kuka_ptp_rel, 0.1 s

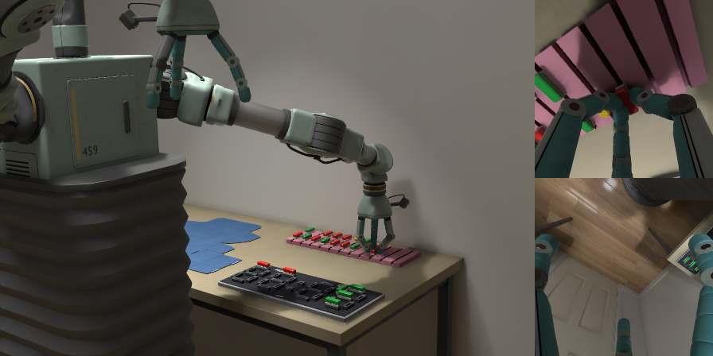R joints 119 23 -78 103 -106 133 129, 382 -65 507, 0 0 -100, 0 100 0, 142, tips 0 -82 147, 71 41 147, -71 41 147. L joints 69 36 117 55 -60 -82 101, 300 716 28, 0 0 -100, 100 -9 0, 5, tips 0 14 146, 5 -7 143, -5 -7 143. Torso joints 457. Base. Camera 1074 -831 590, -57 79 -21, 81 58 -3

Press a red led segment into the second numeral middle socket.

R: PTP_REL {A1 0.00, A2 -0.06, A3 -0.02, A4 -0.05, A5 -0.01, A6 0.00, A7 0.00}
L: PTP_REL {A1 -0.26, A2 0.10, A3 0.12, A4 -0.42, A5 0.00, A6 0.09, A7 0.21}
L: GRIP(42.3)
